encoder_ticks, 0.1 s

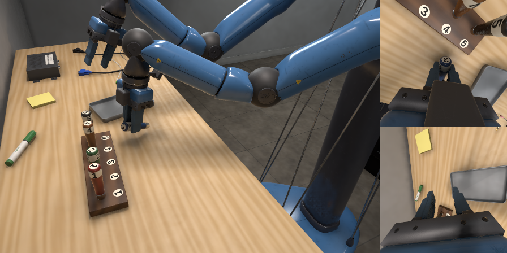R joints 1 48 84 0 -105 -112, 736 -229 168, 46 -1 -89, -83 -36 -42, 43. L joints -24 48 65 -4 -104 51, 668 -29 53, 17 0 -99, 47 -88 8, 23. Torso joints 594. Camera 709 634 490, -25 -79 -56, -96 30 1
2061,2593,3006,2046,854,770,43,1776,2597,2785,2002,864,2632,23,594

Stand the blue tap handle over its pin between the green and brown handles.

2061,2593,3006,2046,854,770,43,1767,2523,2922,1894,937,2556,1,594
